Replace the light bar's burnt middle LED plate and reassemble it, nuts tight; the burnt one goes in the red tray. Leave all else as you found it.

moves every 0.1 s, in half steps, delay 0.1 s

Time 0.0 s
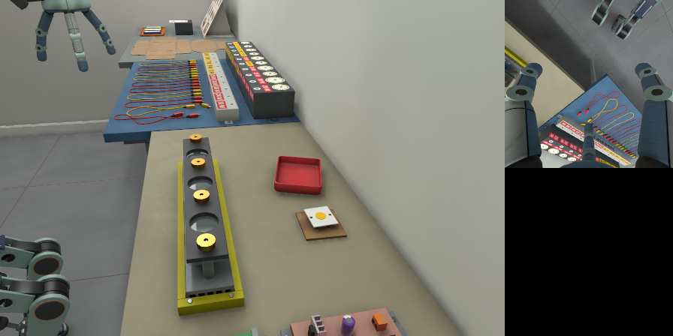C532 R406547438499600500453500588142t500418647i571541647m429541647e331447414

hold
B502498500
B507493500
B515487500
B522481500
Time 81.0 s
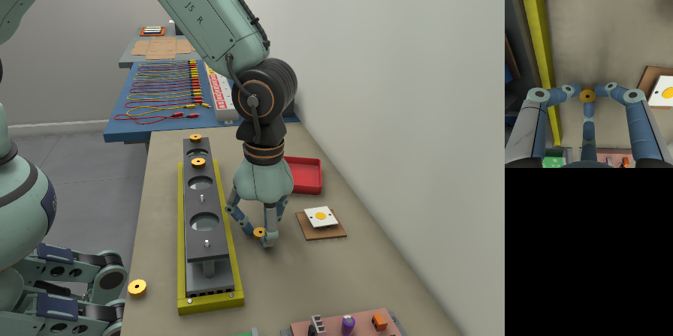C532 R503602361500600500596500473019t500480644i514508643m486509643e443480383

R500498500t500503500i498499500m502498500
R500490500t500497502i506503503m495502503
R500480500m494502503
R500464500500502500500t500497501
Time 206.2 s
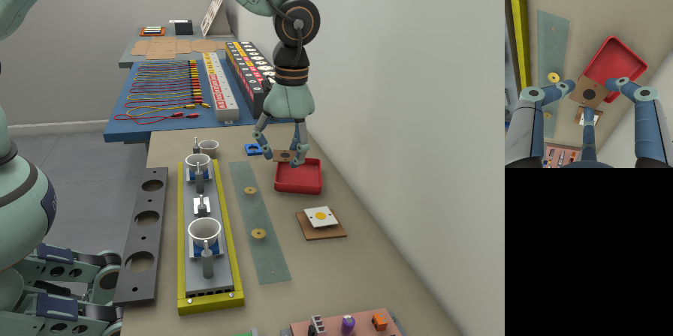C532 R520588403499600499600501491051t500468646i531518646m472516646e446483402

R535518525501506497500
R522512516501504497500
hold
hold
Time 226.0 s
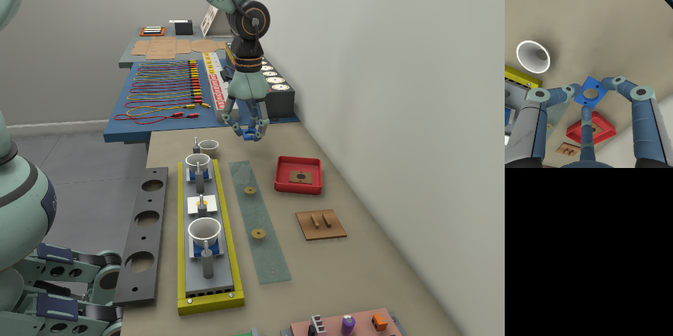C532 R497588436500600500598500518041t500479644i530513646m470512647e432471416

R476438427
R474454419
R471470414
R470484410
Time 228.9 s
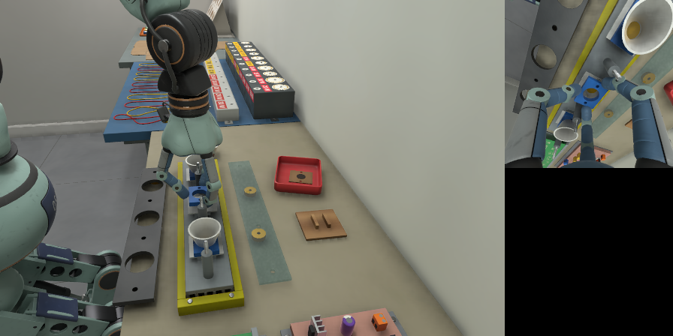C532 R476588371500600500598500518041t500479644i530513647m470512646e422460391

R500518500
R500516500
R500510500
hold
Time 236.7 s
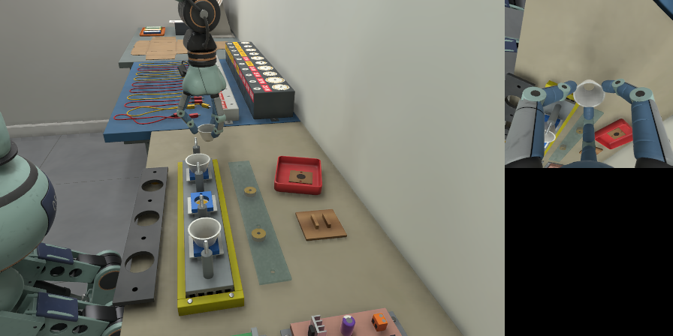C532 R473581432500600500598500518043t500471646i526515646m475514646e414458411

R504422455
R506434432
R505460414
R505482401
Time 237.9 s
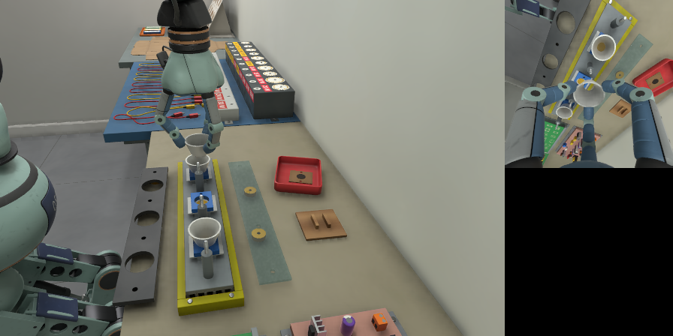C532 R476567378500600502598500518043t500471646i526515646m475514646e408453397

R503528467
R501546484
R500550496498500501500
R500546500
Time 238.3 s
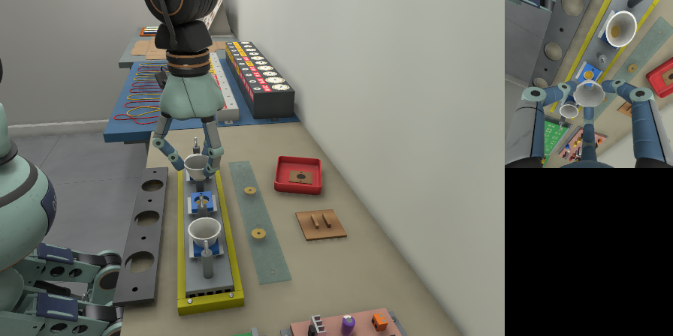C532 R477576371500600501598500518043t500471646i526515646m475514646e415456393

R500538500
R500530500
R500520500
R500512500
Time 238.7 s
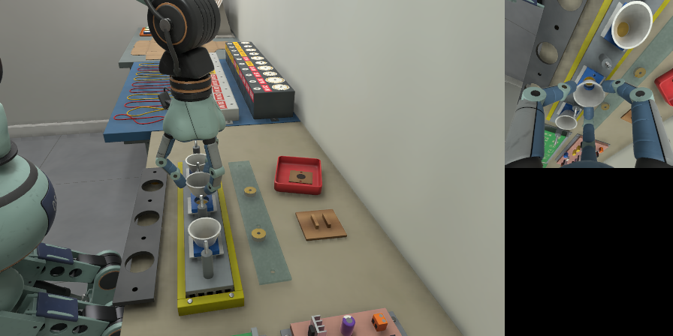C532 R477582371500600500598500518043t500471646i526515646m475514647e418458392

Rt500507498i490493497m511495496
hold
hold
hold
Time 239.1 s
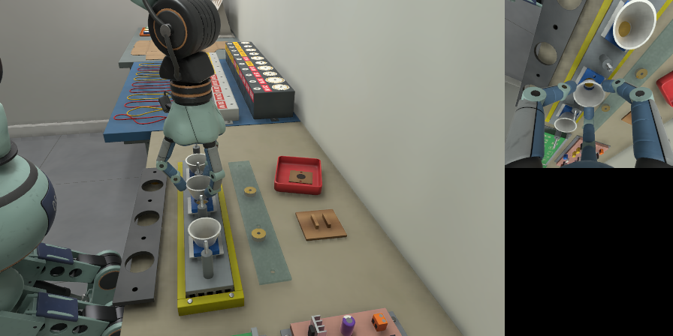C532 R477583371500600500598500518043t500471646i527515646m475514646e419458392

hold
R501508502
R501518502
R500518500
R500512500
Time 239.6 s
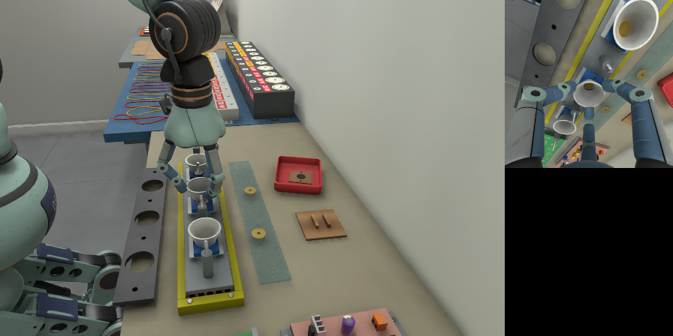C532 R477586371500600500598500518043t500471646i527515646m475514646e421460392

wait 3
Rt500505498i492496497m508496497
Rt500502499i497499499m503499499
Rt500499500i501501500m499501500
Rt500497500i503501500m497502500
Rt500495500i504502500m496502500
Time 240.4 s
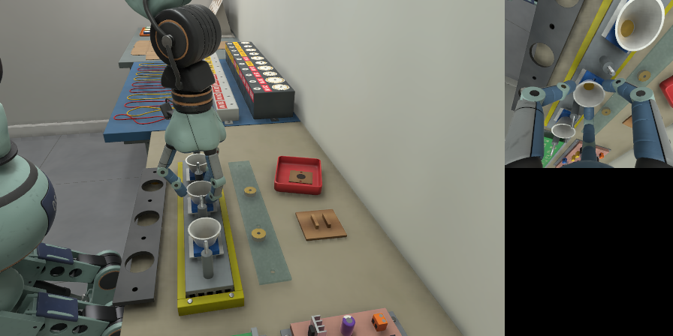C532 R477586371500600500598500518046t500469646i528515646m474515646e421460392

Rt500493500i505503500m493504500
Rt500495500m495503500
Ri502502500
hold
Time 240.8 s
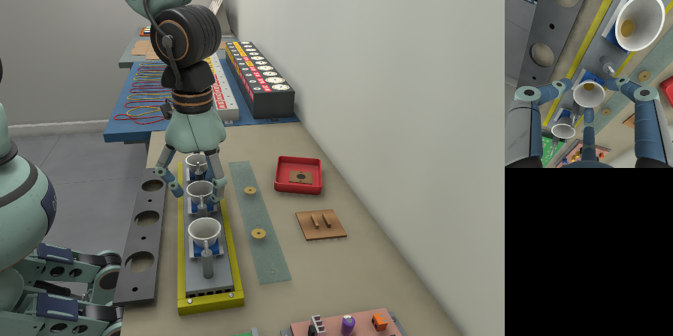C532 R477586371500600500598500518059t500462646i533519647m468519646e421460392

hold
R500492500
R500480500
R499460498
R500446500
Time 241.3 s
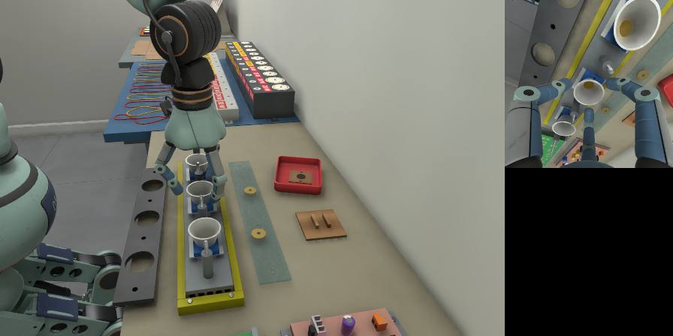C532 R477583371500600500598500518059t500462646i533519647m468519646e418458392

R501448502
R508458503t500493500i506503500m494503500
R528478506t500489500i510506500m490506500
R547494509
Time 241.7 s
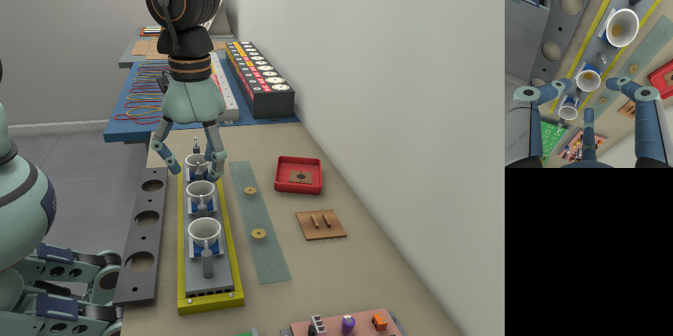C532 R477574371500600500598500518061t500461646i534519647m467519646e414456393

R571502515
R585504517
R581520517
R566540515499500498500
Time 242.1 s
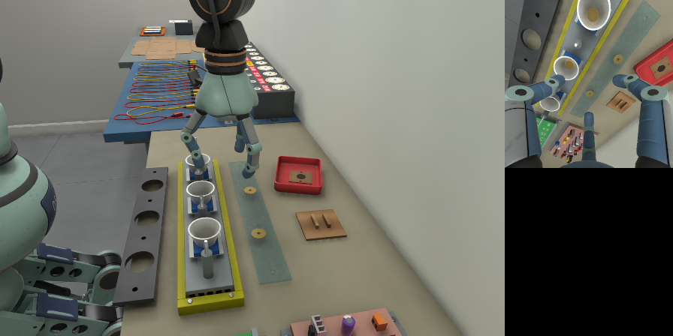C532 R494574375499600500598501518081t500452646i542524647m458524646e426463392

R546556510
R525562505
R510556502
R503546501
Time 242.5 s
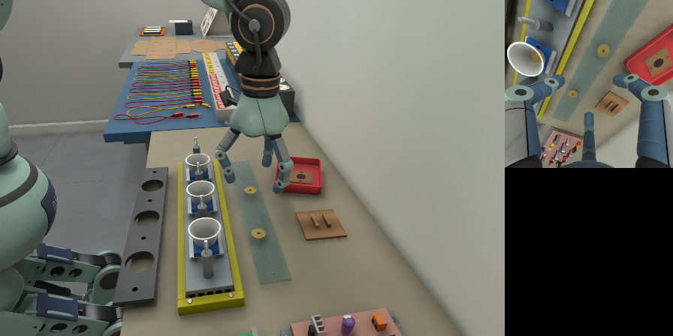C532 R503586377499600500598501518081t500452646i542525647m458525646e436471392

R500540500
R500530500
R500520500
R500512500
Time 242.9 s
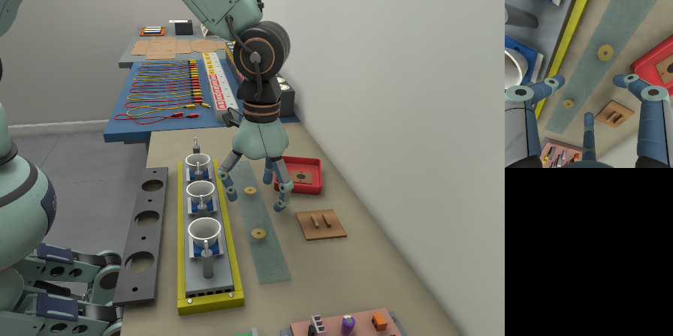C532 R503593377500600500598500518081t500452646i542525647m458525646e439474391

hold
hold
hold
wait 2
R498510501
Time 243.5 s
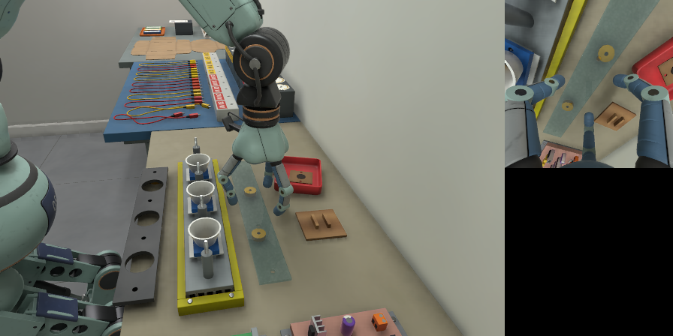C532 R503594377500600500598500518081t500452646i542524647m458525646e439474391

R497518499
R497522499
R500520500
R500514500500498500500
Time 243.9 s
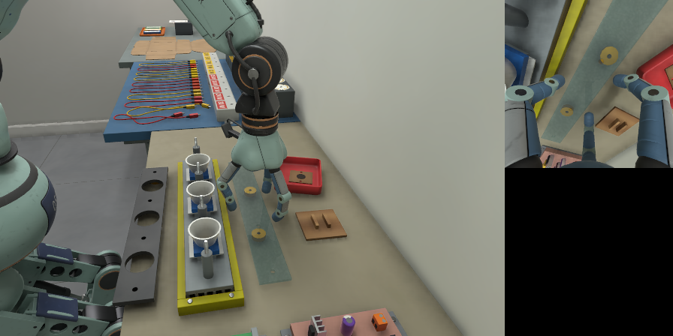C532 R502599377500600500598500518081t500452646i542525647m458525646e441476391

R500510500
hold
hold
Rt500505500i496497500m504497500
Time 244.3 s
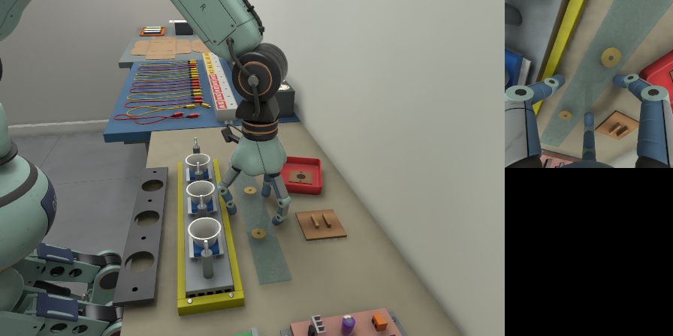C532 R502600377500600500598500519081t500452646i542525647m458525646e441477391

hold
Ri496498500m504497500
Rt500502500i497498500m503498500
Rt500507500i491495499m509495499
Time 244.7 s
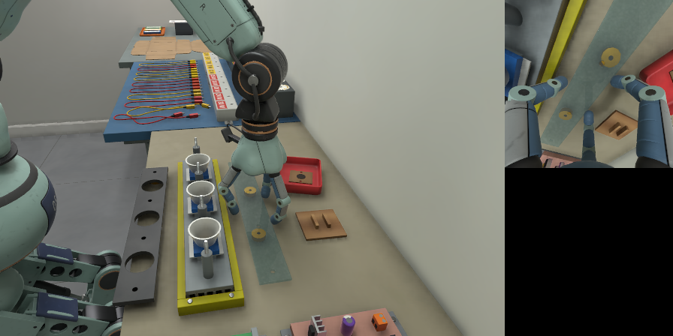C532 R502600377500600500598500519072t500456646i538522647m462522646e441477391

Rt500503500i496498499m504498499
Rt500500501i501501500m499501500
Rt500499500
Rt500501500i501500501m498500501
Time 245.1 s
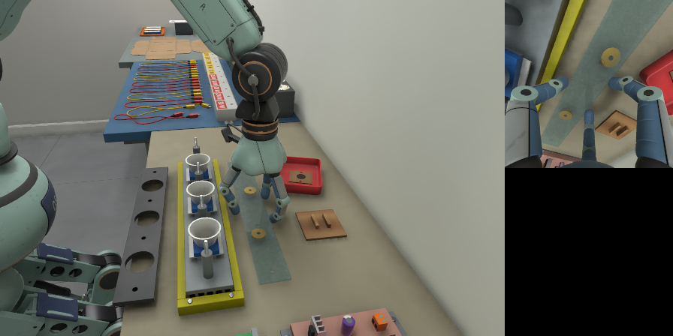C532 R502600377500600500598500519068t500457647i536521646m464521646e441477391

Ri499499500m501499500
Rt500507499i491495499m509495499
Rt500512497i485491496m515491496
Rt500514497i483490495m517490495
Rt500512498i489491497m511491497
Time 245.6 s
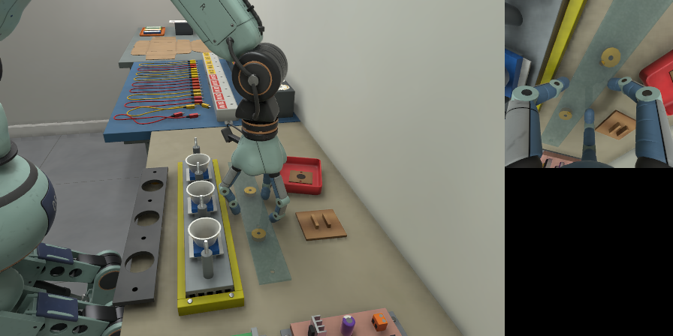C532 R502600377500600500598500519059t500459646i530520646m470520646e441477391

Rt500516497i493491498m509490498
Rt500513497i497492499m505490498
Rt500511498i499493500m502491499
Rt500509498i502494500m499492499
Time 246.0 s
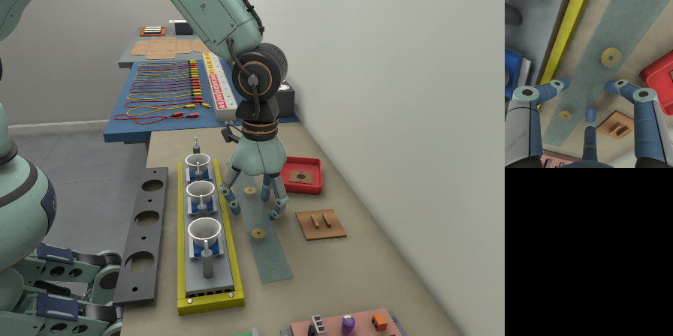C532 R502600377500600500598500519056t500459647i528519646m472520646e441477391

Rt500507499i504496500m498494500
Rt500506499i504497500m497496500
hold
Rt500509498i500495499m501493499
Rt500514497i497492498m504490498
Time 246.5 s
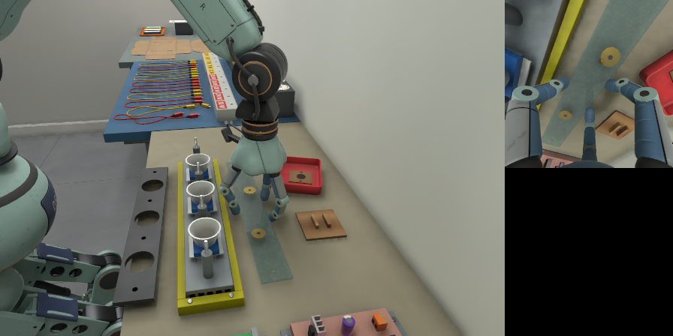C532 R502600377500600500598500519060t500458647i530519646m469520646e441477391

Rt500515496i496491498m505489497
Rt500513497i497492499m504490498
R500498500t500511498i500493500m501491499
R500486500i501494500
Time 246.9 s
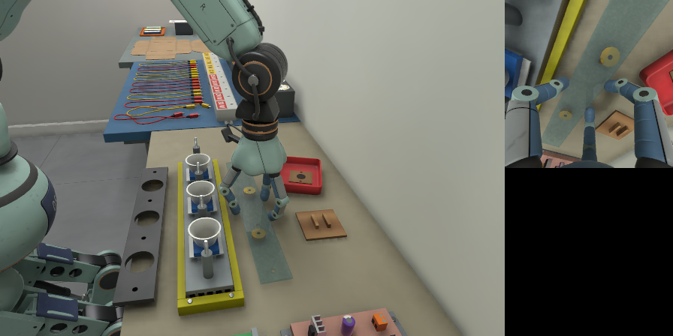C532 R502600377500600500598500519057t500458647i529518646m471519646e441477391

R500470500t500510498i502494499m500492499
R500446500i502494499m500493499
R497424499t500509498i502495499m500494499
R487414497t500511498i500494500m501492499
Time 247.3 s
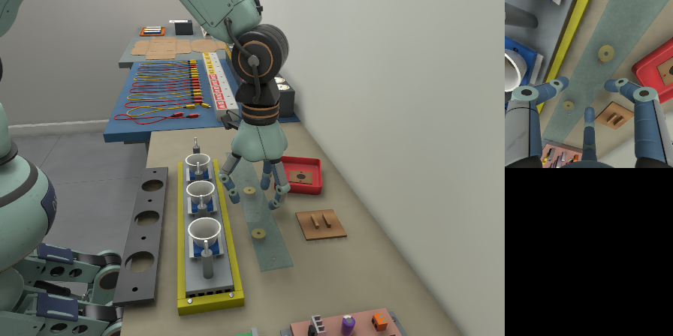C532 R502589377500600500598500519059t500458647i529518646m470519646e436471392

R475414495t500514497i498492499m503491498
R449430488t500517496i496491498m505489497
R428456483501502502500t500514497i498491498m504489498
R421482482i500492499m502490499
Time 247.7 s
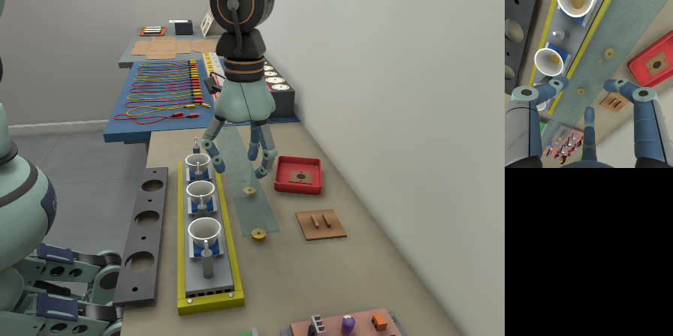C532 R494575375500600500598500519057t500458647i529517646m471518646e427463393

R428502483t500512497i501493499m501492499
R449510488t500512498i501494500
R470510493t500511498m501493499
R485506497t500512497m501492498
